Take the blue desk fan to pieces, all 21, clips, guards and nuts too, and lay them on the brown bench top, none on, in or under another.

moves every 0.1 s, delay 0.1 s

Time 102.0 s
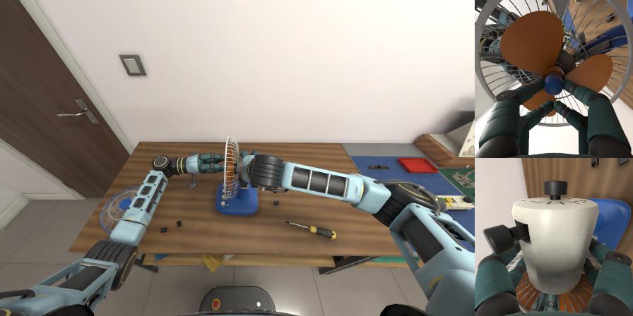C547 R508611339487575565497565424081t519453631i519550631m481550632r481452632e589581285 L487611344600496505501589546020t518518631i519481631m481494628r481506627e424611265 E500547

Ri499433476m499436478r499564476 L502510497424500501500t500485494i500524490m500510495r500490495
Ri499433476m499436478r499564476 L502510495424500502500t501484494i500525489m500511494r500489494
Ri499433476m499436478r499564476 L502509493424500502500i500526488m500512493r500488493
Ri499433476m499436478r499564476 L502507491424500502500t501483493i500527488m500513493r500487493
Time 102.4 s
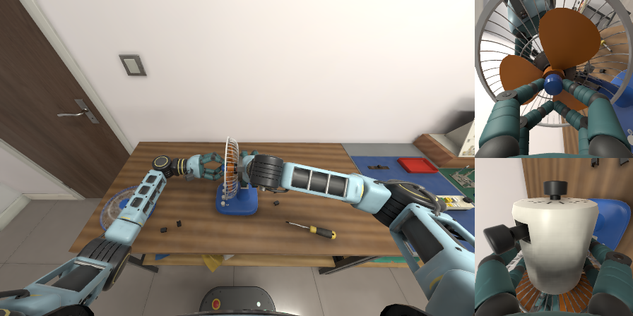C547 R508612339487575565498565424081t519453631i519550631m481550632r481452632e589581285 L487615344600504505499588452019t518517631i519482631m481494627r481506627e420609266 E500547

Ri499433476m499436478r499564476 L502505489424500502500t500482492i500529486m500514492r500486492e488492505
Ri499433476m499436478r499564476 L502503488424500502500t500481492m500515492r500485492e488491505
Ri499433476m499436478r499564476 L502502488424500502500t500480492i500530485m500516491r500484491e488491506
Ri499433476m499436478r499564476 L502500488424500502500t500479491i500531485m500517490r500483490
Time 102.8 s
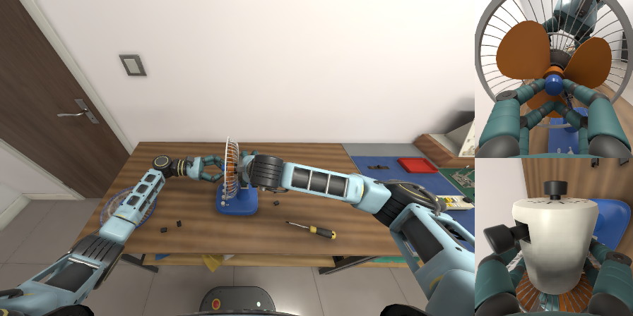C547 R508612339487575565497565424081t519453631i519550631m481550632r481452632e589581285 L486617341600508499497519402019t518517631i519482631m481495627r481505627e416607267 E500547

Ri499433476m499436478r499564476 L502497488424500502500i500532483m500518489r500482489
Ri499433476m499436478r499564475 L502494488424500502500t501478490i500533482m500519488r500481488
Ri499433476m499436478r499564475 L502492489424500502500t501477489i499534481m500520487r500480487
Ri499433476m499436478r499564476 L502490491425501502500i499535481m500521487r500479487
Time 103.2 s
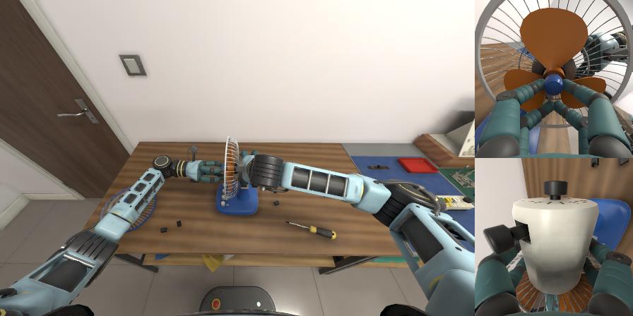C547 R508611339487575565497565424081t519453631i519550631m481550632r481452632e589581285 L486616337599506492498437422019t518517631i519482631m481495627r481505627e413605268 E500547

Ri499433476m499436478r499564476 L502489493425501502500t500476489i499536480m500522486r500478486e494491507
Ri499433476m499436478r499564476 L502489495424501501500t500475488i499537478m500523485r500477485e493491506
Ri499433476m499436478r499564476 L502489498424500502500i500538477m500524484r500477484
Ri499433476m499436478r499564476 L502489500424500502500t500474487i500539476m500525483r500476483
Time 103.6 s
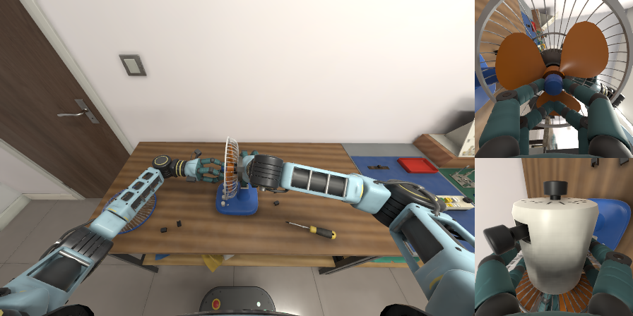C547 R508612339487575565497565424081t519453631i519550631m481550632r481452632e589581285 L486613336599500489500400498018t519517631i519482631m481495627r481505627e410603269 E500547

Ri499433476m499436478r499564476 L502489502425500502500t500473486i500540475m500525482r500475482
Ri499433476m499436478r499564475 L502490504425500501500m500526481r500474481
Ri499433476m499436478r499564476 L503492507424500501500t499472485i500541473m500527480r500473480
Ri499433476m499436478r499564476 L502494508424500501500e494490507
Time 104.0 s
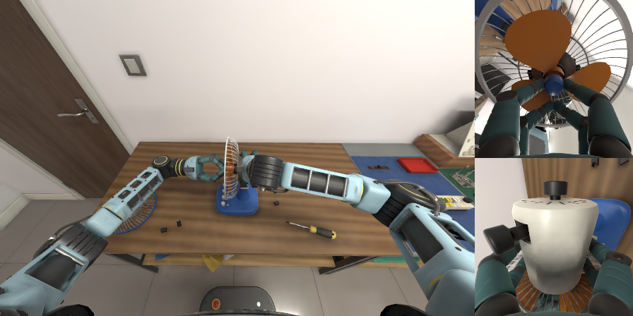C547 R508612339487575565498565424081t519453631i519550631m481550632r481452632e589581285 L486610337599494492502434575018t519517631i519482631m481495627r481505627e407600270 E500547

Ri499433476m499436478r499564476 L502496507437500501500t500470484i500543471m500529478r500472479e494490507
Ri499433476m499436478r499564476 L502498504461500501500t501470483i500544470m500529477r500471477
Ri499433476m499436478r499564476 L502498501482500500500
Ri499433476m499436478r499564476 Lt500469482i500545467m500531475r500469475
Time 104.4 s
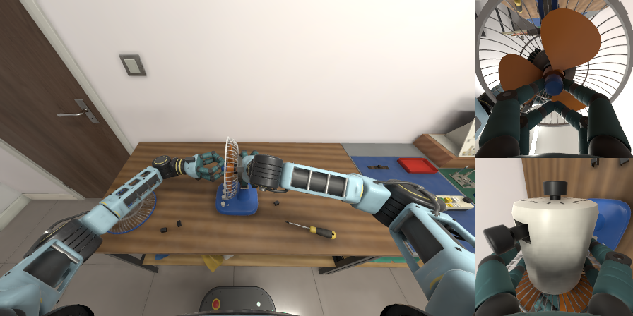C547 R508612339487575565498565424081t519453631i519550631m481550632r481452632e589581285 L486609340600492497503493600018t519517631i519482631m481495627r481505627e405597271 E500547

Ri499433476m499436478r499564476
Ri499433476m499436478r499564476 Lt500467481i500546465m500532473r500468474
Ri499433476m499436478r499564476 L502499498t500474487i500538477m500526481r500474482
Ri499433476m499436478r499564476 Lt500491497i500515495m500510495r500490495
Ri499433476m499436478r499564476 L501499498t500501500i500499500m500499500r500501500
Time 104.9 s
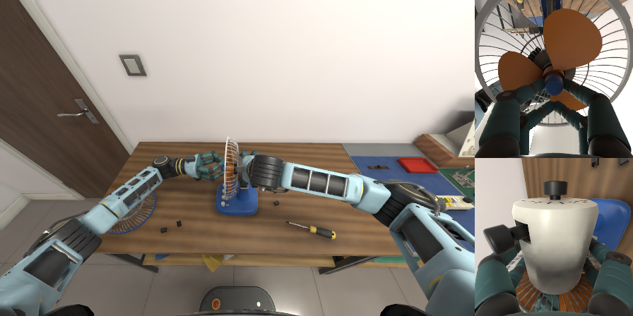C547 R508612339487575565498565424081t519453631i519550631m481550632r481452632e589581285 L486609340600491497503495600018t519517631i519482631m481495627r481505627e405597271 E500547

Ri499433476m499436478r499564476 L500499498t500503500i500497500m500497500r500503500
Ri499433476m499436478r499564476 L500500498504500500500t500504500i500495500m500495500r500505500
Ri499433476m499436478r499564476 L501500495524500500500t500508500i500492500m500486502r500513502
Ri499433476m499436478r499564476 L503501492548500499500m500485503r500515503
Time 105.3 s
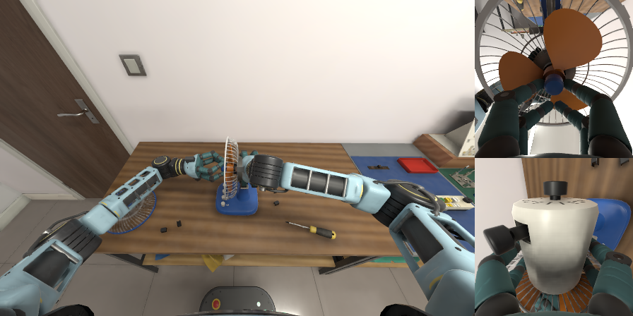C547 R508612339487575565498565424081t519453631i519550631m481550632r481452632e589581285 L486609340600491497503493600027t519521631i519478631m481491628r481509627e405597271 E500547

Ri499433476m499436478r499564476 L504503489565500499500t500503500i500497500m500487503r500513503
Ri499433476m499436478r499564476 L503505489573500498500m500492502r500508502
Ri499433476m499436478r499564476 L502507490575500498500i500501500
Ri499433476m499436478r499564476 L502508493576500498500r500503500e508506499
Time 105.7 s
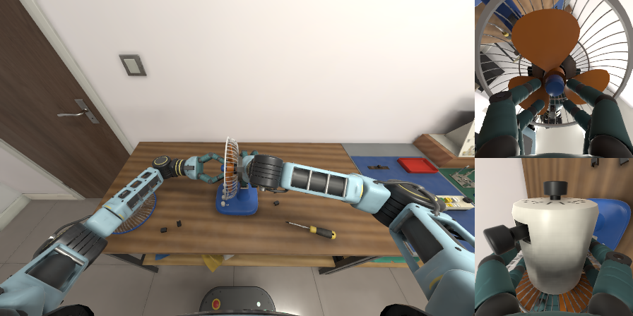C547 R508612339487575565498565424081t519453631i519550631m481550632r481452632e589581285 L486610337599493492502437578036t519526631i519473631m481477631r481523631e407600270 E500547

Ri499433476m499436478r499564476 L501509495575500499500m500498500r500502500
Ri499433476m499436478r499564476 L502509497575500499500
Ri499433476m499436478r499564476 L502510499576500499500
Ri499433476m499436478r499564475 L501509504576499498500
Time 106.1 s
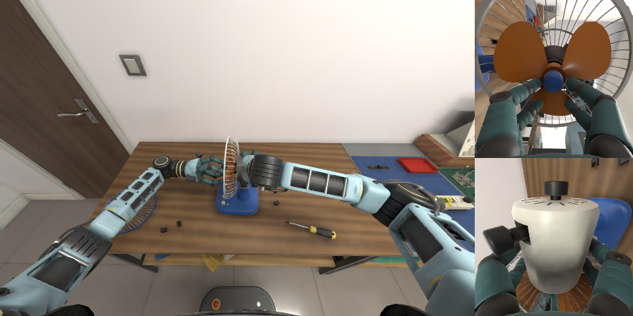C547 R508612339488575565496565424081t519453631i519550631m481549632r481452632e589581285 L486613335599501488500400492036t519526631i519474631m481475631r481525631e409602269 E500547

Ri499433476m499437478r499565475 L501508508577499498500
Ri499433476m499436478r499564475 L502508507576500499500
L502505507576500499500e508505499
L502504508576500499500e508504499
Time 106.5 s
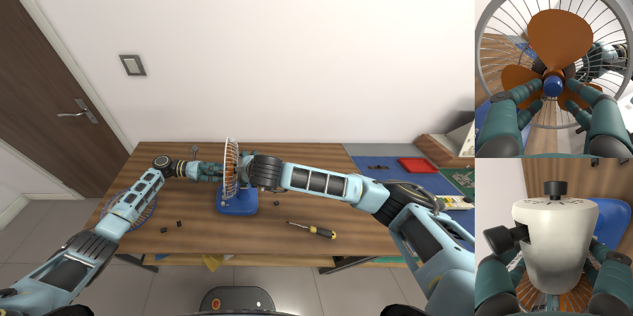C547 R508612339488575565497565424081t519453631i519550631m481550632r481452632e589581285 L486616337599506492498434425035t519526631i519475631m481474631r481525631e413605268 E500547

L503505507576500500500
L503506507576500500500
L502497509576500499500t498500500
L502494509576500499500t499500500
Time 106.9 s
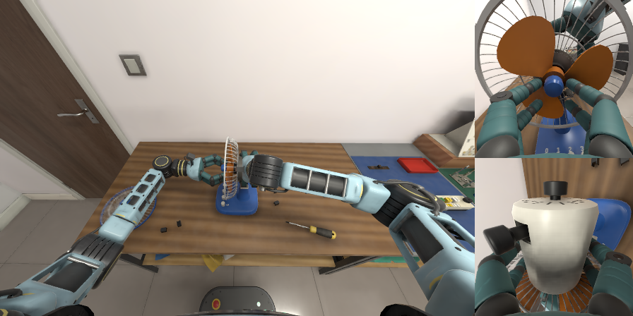C547 R508612339487575565498565424081t519453631i519550631m481550632r481452632e589581285 L487617341600508498497515401034t519525631i519475631m481474631r481525631e416607267 E500547

L501490507576500498500
Ri499433476m499435478r499563476 L501486504577500498500e511504499
Rt500543491i499434477m499436479r499563477 L501485501577500498500e510504499
Ri499434477m499436479r499563477 L500488501576500498500
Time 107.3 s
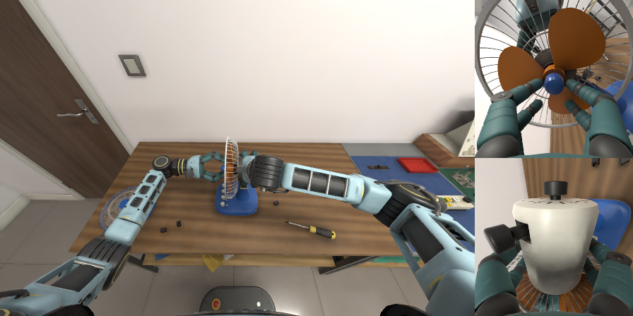C547 R508612339486575565498566424081t519453631i519551631m481550632r481453632e589581285 L486615344600504505499590457033t518525631i519476631m481474631r481525631e419609266 E500547

Ri499434477m499437479r499562477 L501488499576500498500
L502488498576499498500t500499500
Ri499434477m499437479r499564476 L501488497576499498500
Ri499434476m499436478r499564475 L502490494576499498500
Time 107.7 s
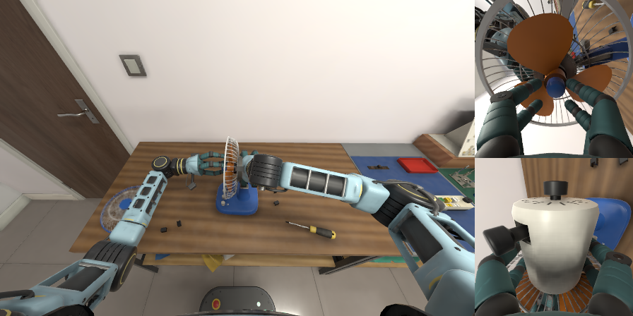C547 R508612339488575565497565424081t519453631i519550631m481550632r481452632e589581285 L486611344600496505502591541034t519525631i519475631m481474631r481525631e423611265 E500547

L501492490576500499500
L501494489572500499500e506501502
L502499490552500500500
Ri499434476m499436478r499563476 L503505492
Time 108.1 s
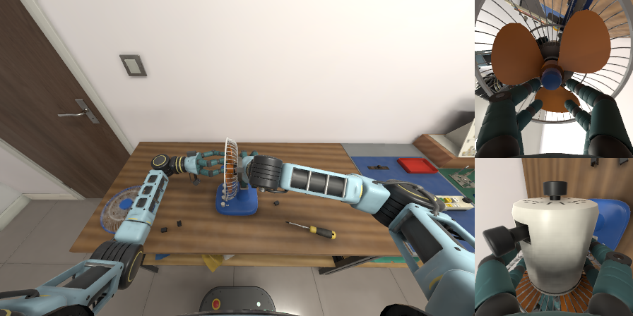C547 R508612339487575565498566425081t519453631i519550631m481550632r481453632e589581285 L486607342600491500503530595034t519525631i519475631m481474631r481525631e427612266 E500547

hold
hold
Ri499434477m499436479r499563476 L501499498501500500500
Ri499434477m499436479r499563476 L501499499
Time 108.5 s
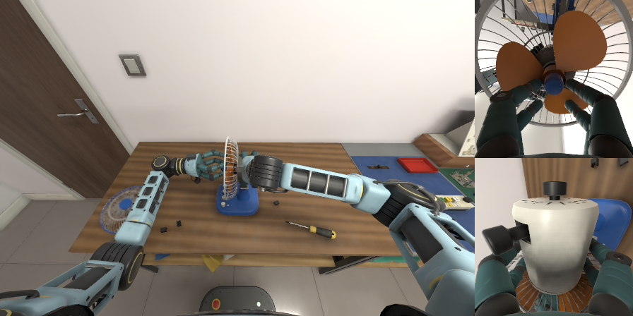C547 R508612339487575565498566425081t519453631i519550631m481550632r481453632e589581285 L486608341600492499503515599034t519525631i519474631m481474631r481525631e427612265 E500547

Ri499434477m499436479r499563476
Ri499434477m499436479r499563476 Lt500488500i500512500m500512500r500489500
Ri499434477m499436479r499563476
Ri499434477m499436479r499563476 Lt500492500i500513500m500511500r500489500
Ri499434477m499436479r499563476 Lt500496497i500509496m500507497r500493497
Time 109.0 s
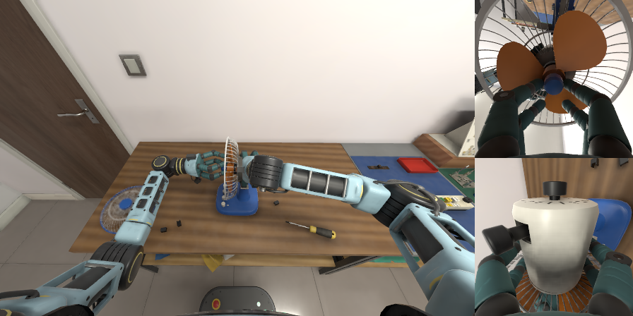C547 R508612339487575565498566425081t519453631i519550631m481550632r481453632e589581285 L486608341600491498503515599026t519520631i519477632m481479631r481521631e427612265 E500547

L502500500487500500500t500493497i500514495m500508497r500492497
L503501504464500501500t500488496i500517494m500510496r500490496
L502503507443500501500i500518494m500509497r500491497
L502505508430500502500t500487496i500518494m500507497r500493497
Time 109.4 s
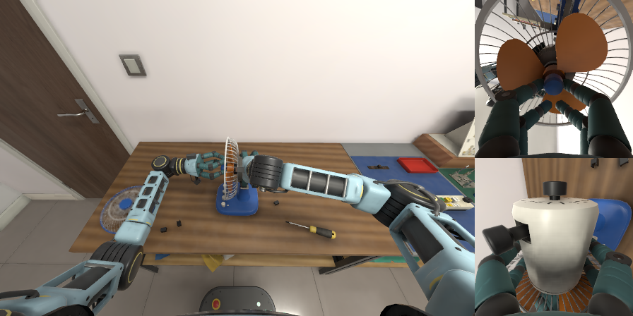C547 R508612339487575565498566425081t519453631i519550631m481550632r481453632e589581285 L486609341600492499503528596021t519518631i519480631m481491628r481509628e427612265 E500547

L502507506426499502500t500487496i500520493m500506497r500494498e490497501
L502508505424499502500t500486495i500521492m500507497r500493497e488496501
L502509502424499502500i500522491m500508496r500492496e487495501
L502509500424500501500t500484495i500523491m500509496r500491496e488495503
